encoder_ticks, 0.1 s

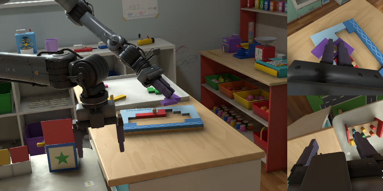R joints 29 -6 -6 63 6 -92 57, 590 -155 95, 1 4 -100, -83 -56 -3, 94. L joints 8 49 -38 89 -2 -20 -125, 570 346 91, 80 -12 -59, -16 -99 -1, 14. Torso joints 536. Base. Camera 1104 -900 522, -43 85 -31, 90 44 -5
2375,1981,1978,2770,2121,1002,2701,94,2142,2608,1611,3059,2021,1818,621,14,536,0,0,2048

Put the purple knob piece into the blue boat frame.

2375,1980,1979,2770,2121,1002,2701,94,2236,2567,1576,2974,1928,1896,581,0,536,0,0,2048
